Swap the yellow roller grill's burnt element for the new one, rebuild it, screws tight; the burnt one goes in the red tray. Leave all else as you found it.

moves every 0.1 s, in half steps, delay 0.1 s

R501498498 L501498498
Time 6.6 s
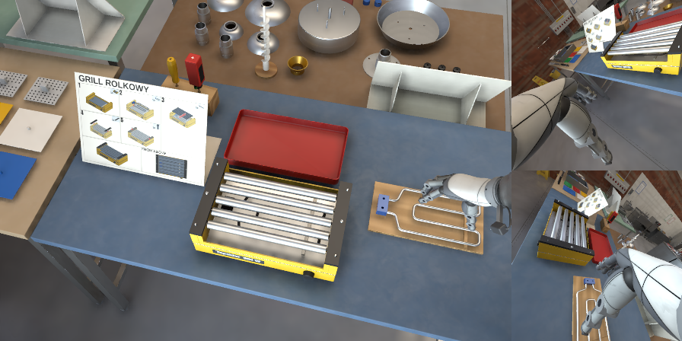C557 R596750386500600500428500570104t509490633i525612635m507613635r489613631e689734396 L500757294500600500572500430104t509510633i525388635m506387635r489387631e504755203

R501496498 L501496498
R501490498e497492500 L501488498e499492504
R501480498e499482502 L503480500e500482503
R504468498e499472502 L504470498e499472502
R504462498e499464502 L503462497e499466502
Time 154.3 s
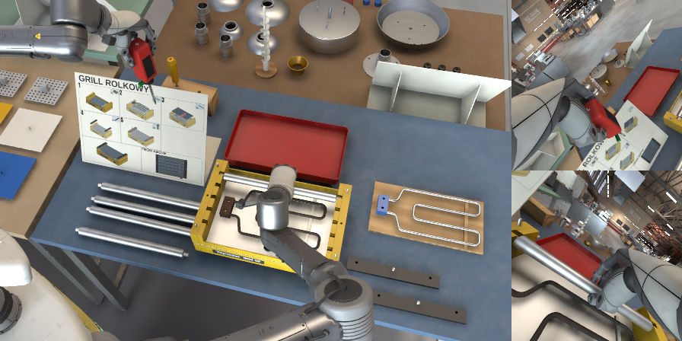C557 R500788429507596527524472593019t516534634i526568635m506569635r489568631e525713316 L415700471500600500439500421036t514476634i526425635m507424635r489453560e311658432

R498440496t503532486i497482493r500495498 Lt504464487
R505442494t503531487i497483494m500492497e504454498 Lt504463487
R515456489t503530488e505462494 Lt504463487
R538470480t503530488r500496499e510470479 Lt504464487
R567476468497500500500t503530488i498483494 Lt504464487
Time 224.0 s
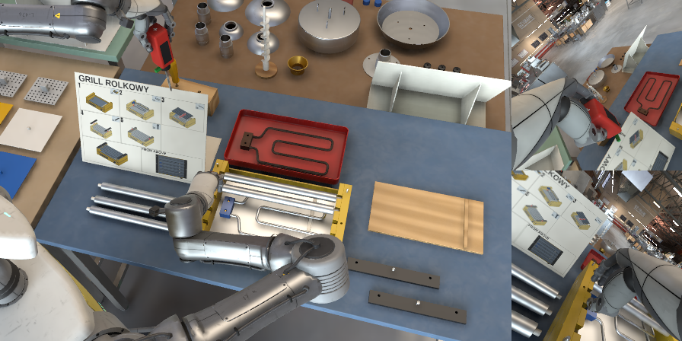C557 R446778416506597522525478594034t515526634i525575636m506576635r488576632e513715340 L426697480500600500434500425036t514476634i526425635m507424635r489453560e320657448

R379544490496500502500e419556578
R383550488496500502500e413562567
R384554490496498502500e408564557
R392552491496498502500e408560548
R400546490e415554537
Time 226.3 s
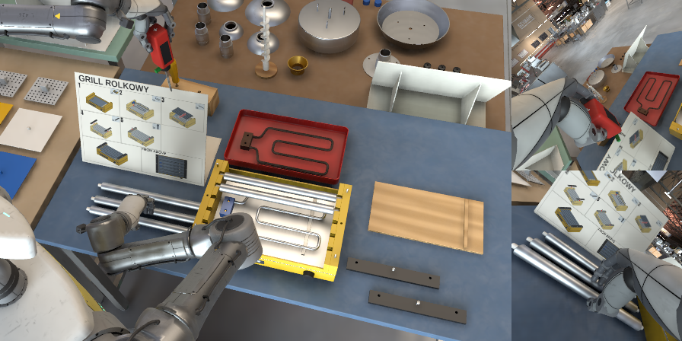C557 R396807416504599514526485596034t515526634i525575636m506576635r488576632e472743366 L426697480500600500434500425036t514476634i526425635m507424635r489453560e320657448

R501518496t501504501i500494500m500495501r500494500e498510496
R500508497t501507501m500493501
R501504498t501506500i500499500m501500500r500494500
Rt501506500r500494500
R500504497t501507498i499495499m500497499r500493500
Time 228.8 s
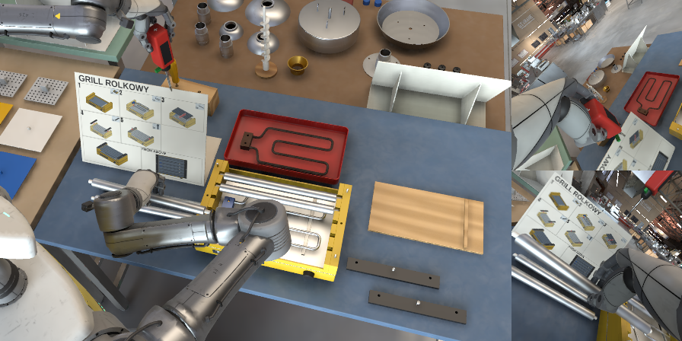C557 R414773415505598517525483595019t516533634i524568635m507568635r489566632e492723361 L426697480500600500434500425036t514476634i526425635m507424635r489453560e320657448

R607498487504500498500t502528489e585482415
R607498487504500498500t502528489e577480411
R608500488504500498500t502528489m499491496e570478407
R608498488504500498500t502528489e560480406
R608498488t502527489e556480403
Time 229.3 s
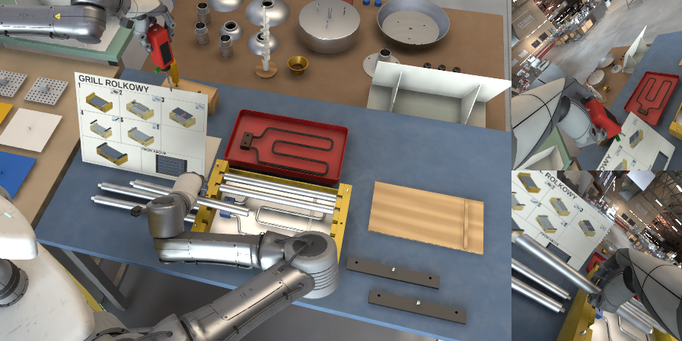C557 R443773413506598520525479595019t516533634i524568635m507568635r489566632e514718339 L426697480500600500434500425036t514476634i526425635m507424635r489453560e320657448

R607500487506500500500t502528490e547478403
R608498488t502528489e539476407
R610500487504502498500t502529489e533480407
R608502488t502528489e525480416
R604502487503500500500t502528489e517482425
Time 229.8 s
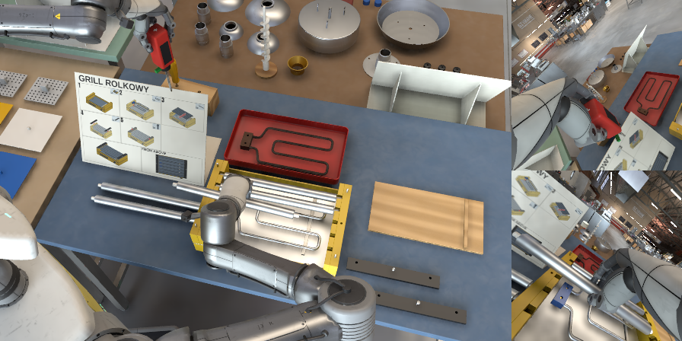C557 R473773411507597524525475594019t516533634i524568635m506568635r489566631e526712314 L426697480500600500434500425036t514476634i526425635m507424635r489453560e320657448

R593510488504500498500t502528489e514490432
R577516490t502528489
R545524494503500500500t502528489
R517526496503500500500t502528489
R503516497t502528489
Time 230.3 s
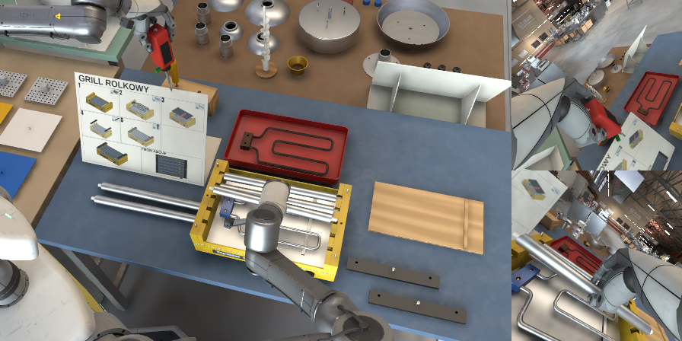C557 R495777409507596526524473593019t516533634i524568635m506568635r489566631e529711298 L426697480500600500434500425036t514476634i526425635m507424635r489453560e320657448

Rt502528489
Rt502528489i499486495
Rt501528489
Rt501528490
R498498499t501528490
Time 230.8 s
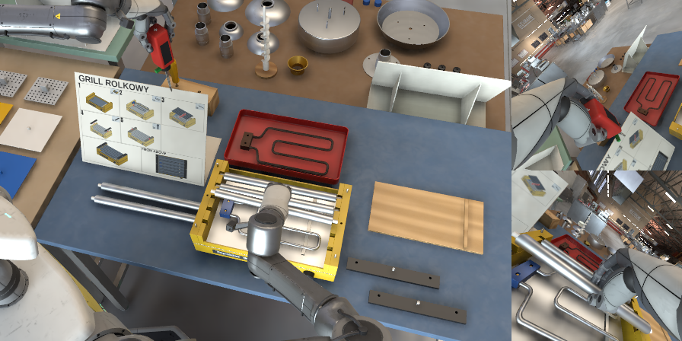C557 R495780409508596527524472593019t516533634i525568635m506568635r489566631e529713298 L426697480500600500434500425036t514476634i526425635m507424635r489453560e320657448

Rt501528489
Rt501527490
Rt501527490
Rt501528489
R498506499501498498500t501528489
R497516503500496497500t501528489
R497526503500496497500t501528489
R497528500500498497500t501528489
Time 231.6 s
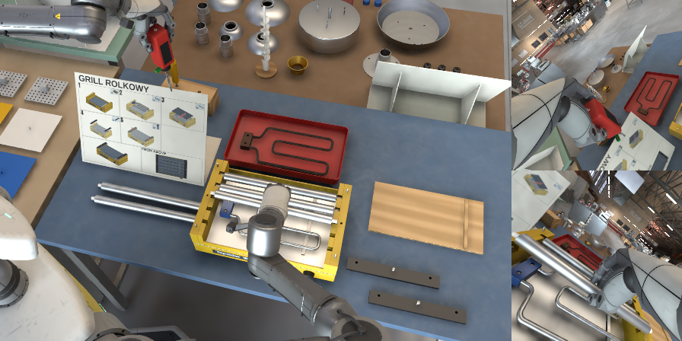C557 R495782409508596527523472593019t516533634i525568635m506568635r489566631e528715299 L426697480500600500434500425036t514476634i526425635m507424635r489453560e320657448

R498526499t501528489m500491496
R500522497t501528490e496514507
R498512496t501528489
Rt501528489
Rt501528489
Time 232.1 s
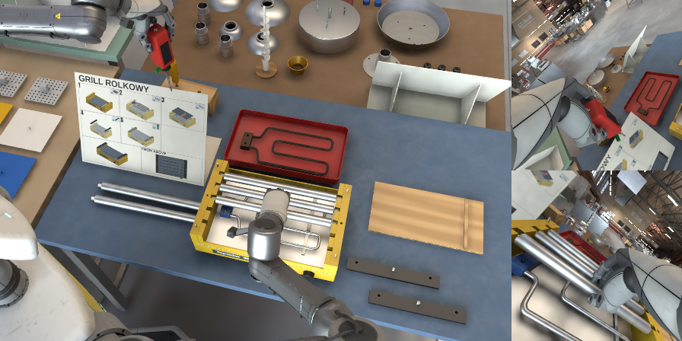C557 R495788410509596527522472594019t516533634i525568635m506568635r489566631e528719300 L426697480500600500434500425036t514476634i526425635m507424635r489453560e320657448

Rt501528489
R500500497t501523492i498489496m500493497r500497499
Rt500509498i499496499m500497499r500499500
R500498497t500499500i501500500m500501500r500501500
Ri501500500
Ri500501500m500501500r500501500
Rt500500499r500501500
Rt500498500i500503500m500503500r500503500
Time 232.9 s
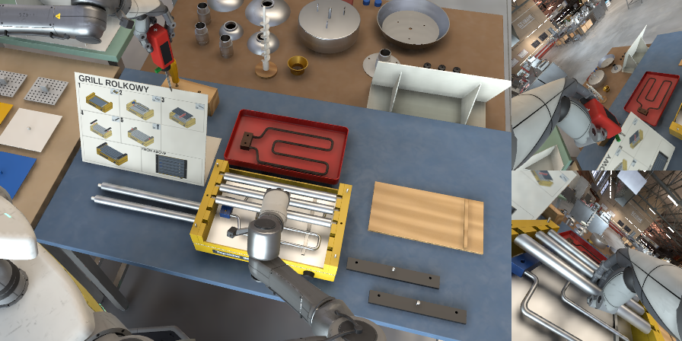C557 R495788410509596527522472594023t515531634i525570635m507570635r489568632e528719299 L426697480500600500434500425036t514476634i526425635m507424635r489453560e320657448

Rt499495500i500505500m500505500r500506500
R498492499r500506500
R498480499t500498500i500502500
R498464499
R494448498
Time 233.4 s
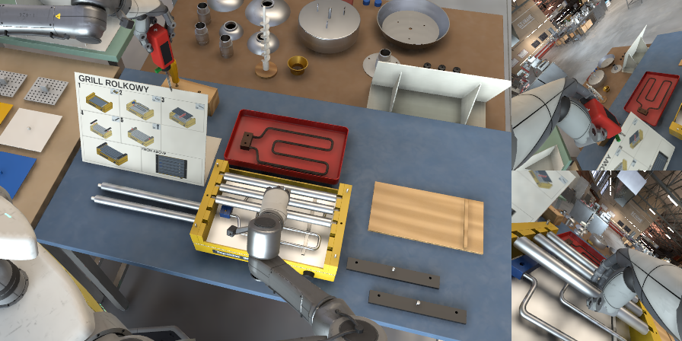C557 R495786410509596527522472594032t515526634i525575635m507575635r488575632e528718299 L426697480500600500434500425036t514476634i526425635m507424635r489453560e320657448

R477446502t500499500i500501500m500501500r500501500
R451458505497500500500e500472534
R423476510496500502500e491492559
R398490517496500502500e483510581
R382498520496502502500e473522598
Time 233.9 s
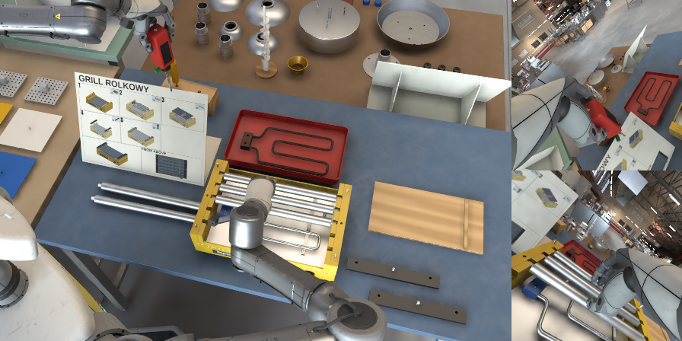C557 R482776412508596525522474594034t515526634i525575635m507575635r488576632e528712306 L426697480500600500434500425036t514476634i526425635m507424635r489453560e320657448

R375498519496502502500e465526605
R374500517496500502500e454528608
R375500519496500502500e445526609
R376506517496500502500e438528605
R379520517496500502500e428538599
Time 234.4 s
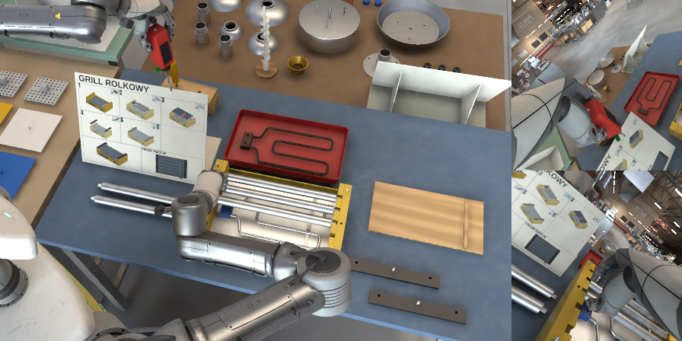C557 R449777417507598521523478595034t514526634i525575635m507576635r488576632e517719333 L426697480500600500434500425036t514476634i526425635m507424635r489453560e320657448

R385534517496500502500e421546588
R388546516e413554578
R390554513497500503500e410558567
R393558513497502503500e410554557
R398554514
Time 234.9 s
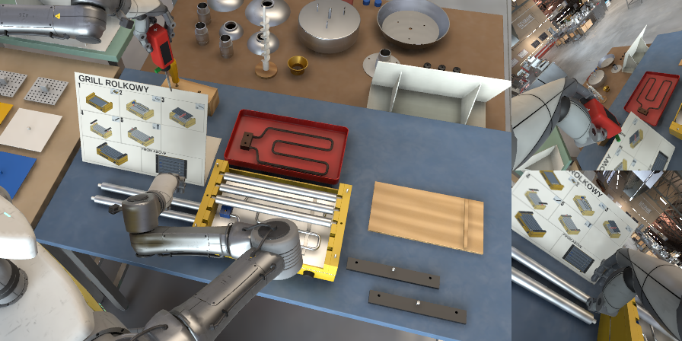C557 R418788422505598517524482595034t514526634i525576635m507576635r488576632e495731356 L426697480500600500434500425036t514476634i526425635m507424635r489453560e320657448

R407548512499500502500
R427538508
R454524505499500502500e456518517
R476512500
R490504499
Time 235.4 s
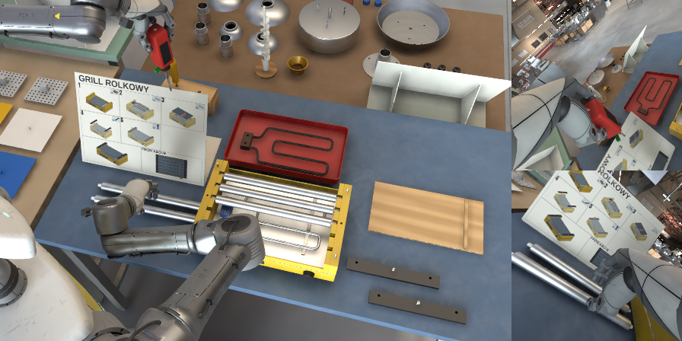C557 R399799425504599515525484595034t514526634i525576635m507576635r488576632e475742365 L426697480500600500434500425036t514476634i526425635m507424635r489453560e320657448

hold
hold
hold
hold
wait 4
R500510500
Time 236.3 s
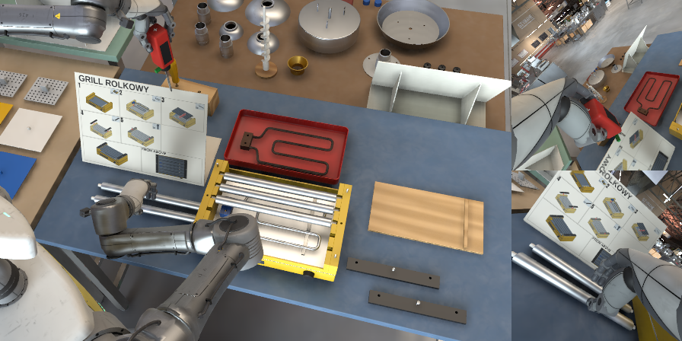C557 R398800425504599515525484595034t514526634i525576635m507576635r488576632e474743365 L426697480500600500434500425036t514476634i526425635m507424635r489453560e320657448

R500524503500498500500
R500536503
R500544503500498500500e495514493
R500540500
R501528498t500501500i499498500m500499500r500497500
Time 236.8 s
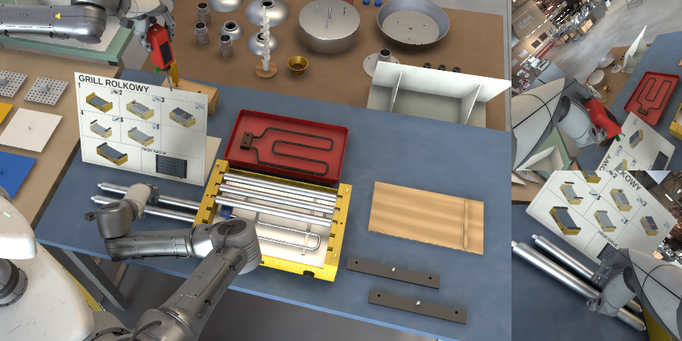C557 R398808426504599515524485596034t514526634i525576635m507576635r488576632e472746364 L426697480500600500434500425036t514476634i526425635m507424635r489453560e320657448

R500516497t501505500i499495500m500495500r500494500
R500506497t501508500i500492500m500492500
R500502497t501509500i500495500r500494500
Rt500503500i500501500m500501500r500495500
R500502497t500505498i499496498m500499499r500495500
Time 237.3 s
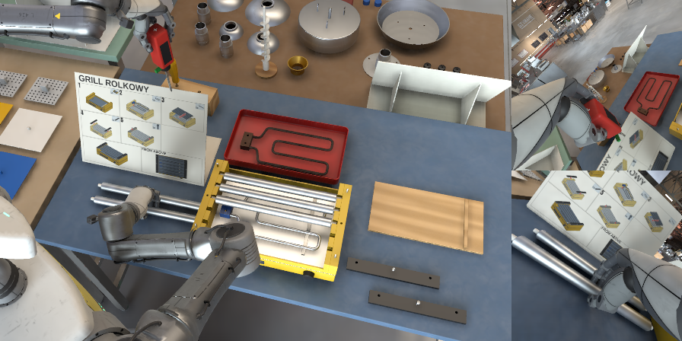C557 R398812426504599515524484596022t515532634i525570636m507570635r488569632e472748363 L426697480500600500434500425036t514476634i526425635m507424635r489453560e320657448

Rt502519493i499487496m500494497r500495498
Rt503532487i498481494m499490497r500492497
Rt504535485i498480493m499490496
Rt504535485r500493498
Rt504535485
R501498496t504534485
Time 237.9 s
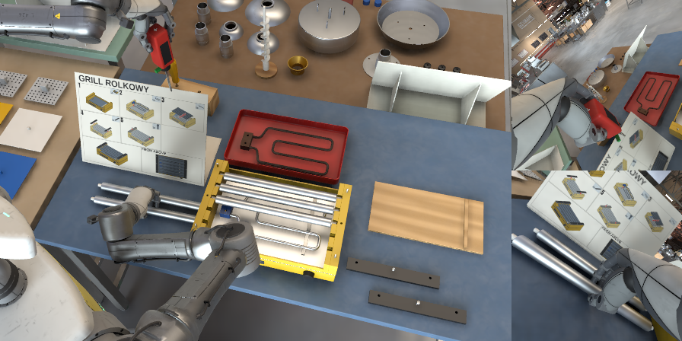C557 R398812426504599515524484596018t516533633i525567635m506568634r488568632e472748363 L426697480500600500434500425036t514476634i526425635m507424635r489453560e320657448

R501488496t504534485m500491497
R500474497t503534486
R500448497t503533486e509474511
R500428497t503532487i497482494e512462516
R500408497t503531487i498483494m500492497r501494498e514454517
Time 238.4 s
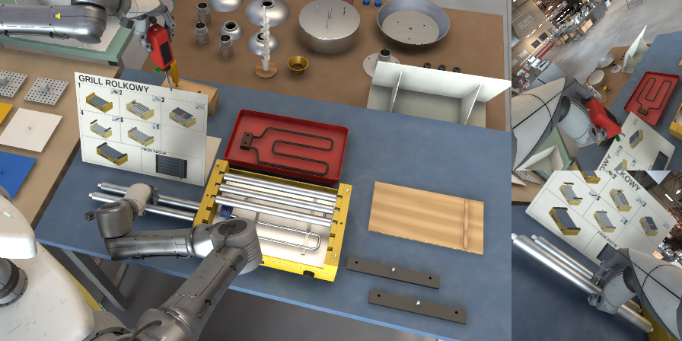C557 R398805426504599515524484596018t516533634i525567635m506568635r488567632e473745364 L426697480500600500434500425036t514476634i526425635m507424635r489453560e320657448

R500394497t503530488e514448517
R504390495503500500500t502529489i498484494m500493497r500495498e515446516
R512394492t502528489e523448510
R539416486t502527490i498485495e542454494
R567438478501500498500t502527490r500496499e562464474
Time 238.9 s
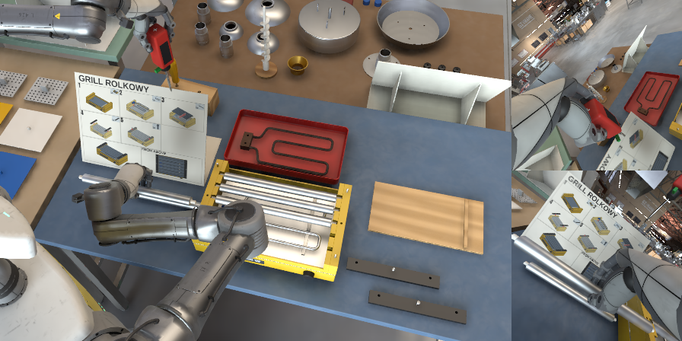C557 R400779425503599516524483596019t516533634i524567635m507568635r488567631e477733368 L426697480500600500434500425036t514476634i526425635m507424635r489453560e320657448

R589466471t502527490e579476455
R600486468504500498500t502527490m499494498e588484439
R603494467t502527490e584486430
R601496466t502527490e584484422
R601498466501502498500t502527490e578486417
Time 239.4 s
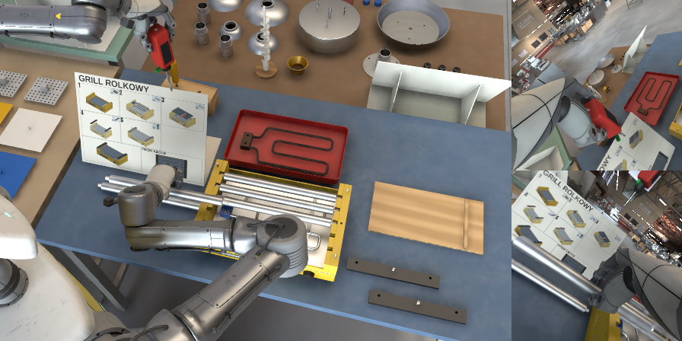C557 R425773419504598519523481595019t516533634i525567635m506568635r488567632e498726355 L426697480500600500434500425036t514476634i526425635m507424635r489453560e320657448

R601498466504502498500t502527490e572486411
R603498467t502527490e569480406
R603498467504500498500t502527490e563480401
R603498467t502527490m500493497e554478398
R603498467504502498500t502527490e548476396
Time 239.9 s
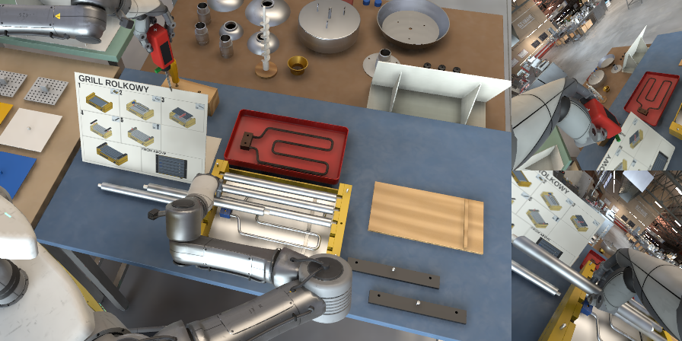C557 R453773411506597522524478595019t516533634i525567635m506568635r488567632e517722331 L426697480500600500434500425036t514476634i526425635m507424635r489453560e320657448

R603496467t502527490e541474395
R601498466504500498500t502527490e531474397
R604498466t502527490e525474395
R600500468504502498500t502527490e517478404
R584512470t502527490i498485494e509490423
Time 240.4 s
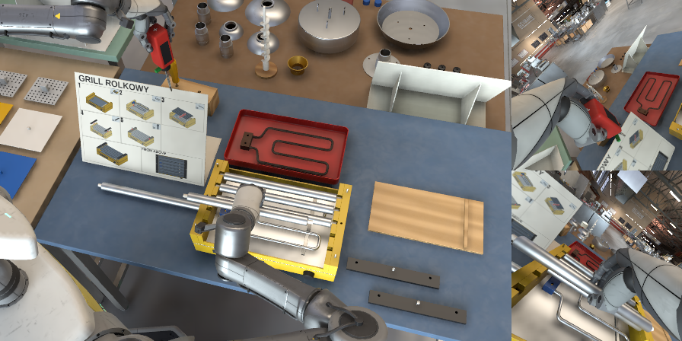C557 R481773403507597524524475594019t516533634i525567635m506568635r488567632e528715303 L426697480500600500434500425036t514476634i526425635m507424635r489453560e320657448

R565524477503500500500t502527490e502502446
R537528487503500500500t502527490e499512470
R514528493t502528489
R500516497t502529489i498484494
Rt502529489
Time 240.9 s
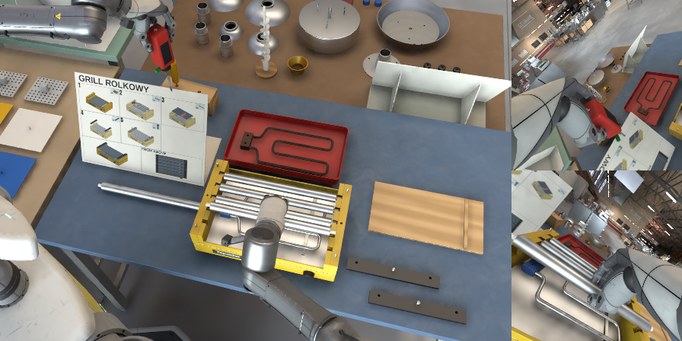C557 R493780399507596526524473593019t516533634i525567635m506568635r488567632e529716289 L426697480500600500434500425036t514476634i526425635m507424635r489453560e320657448

Rt502529488m500493497
Rt502529488
Rt502529488
Rt502530488
Rt502530488
Rt502530488i498483494
Rt502530488
R498498499t502530488
R497508500501500498500t502529489
R499518502t502529489
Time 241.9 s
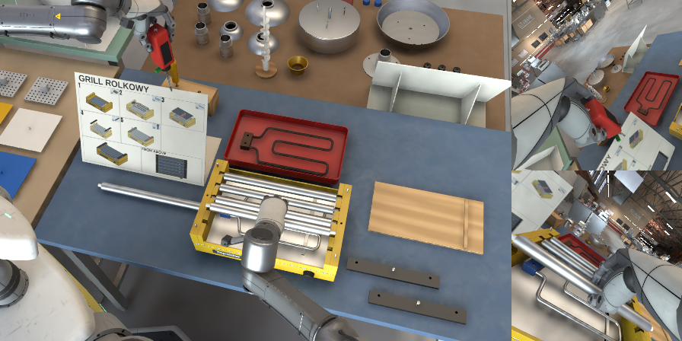C557 R493780400507596526524473593019t516533634i525567635m507568635r488567632e529717289 L426697480500600500434500425036t514476634i526425635m507424635r489453560e320657448

R499524502t502529489
R498528499t502529489
R498526499t502529489i497484494
R500522497t501529489
R500512497t501529489i498484494
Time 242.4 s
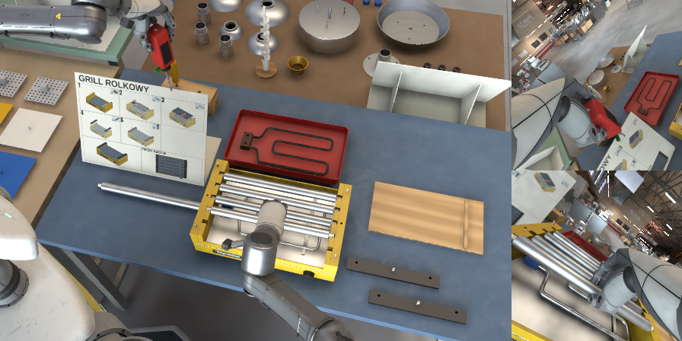C557 R492787400508596527524472593019t516533634i525567635m507568635r488567632e528723290 L426697480500600500434500425036t514476634i526425635m507424635r489453560e320657448

Rt501529489
Rt501529489
Rt501529489
Rt501524492i498487496m500494498r501496499
Rt500509497i499495498m500498499r500499500
R498498499t500499500i500501500m500501500r500501500
hold
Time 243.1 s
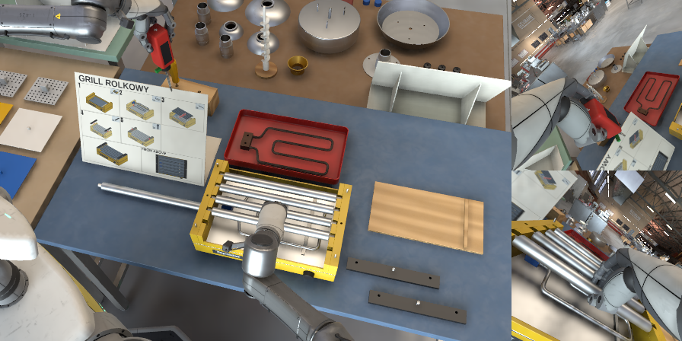C557 R493788400508596527524472593019t516532634i524568635m507568635r489568632e527724290 L426697480500600500434500425036t514476634i526425635m507424635r489453560e320657448

Ri500501500m500501500r500501500
Rt500500499m500501500r500501500
Rt500498500i500502500m500503500r500503500
Rt499496500i500504500m500505500r500504500
R498494499m500505500
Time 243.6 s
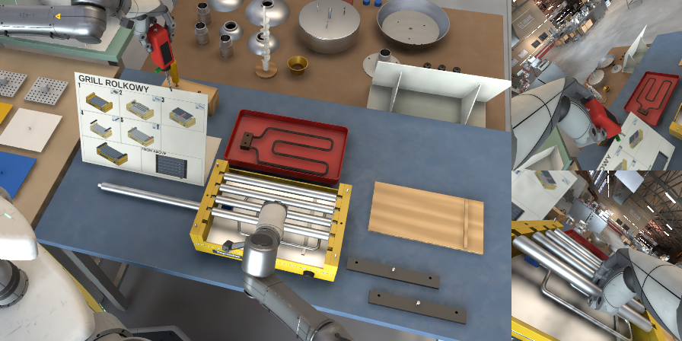C557 R492788400508596527524472593024t515530633i524570635m507570635r488570632e527724290 L426697480500600500434500425036t514476634i526425635m507424635r489453560e320657448

R498482499t500498500i500502500m500505500
R497466497m500504500e505472507
R493450499m500500501r500503500e508458509
R483446504t500499500i500502500m500500501
R457458516498500499500
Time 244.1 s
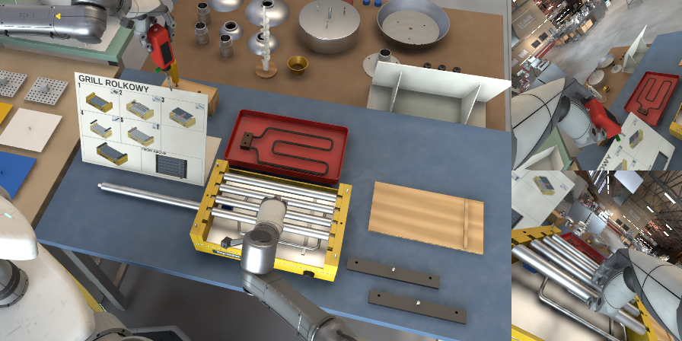C557 R492782401508596527524472593032t515527634i524573635m507576635r488574632e528719291 L426697480500600500434500425036t514476634i526425635m507424635r489453560e320657448

R430472529497500500500
R406488538496500502500i501501500e484514600
R390496545496500502500r500500499e474522618
R383500546494500500500e462530626
R383498546e452528625
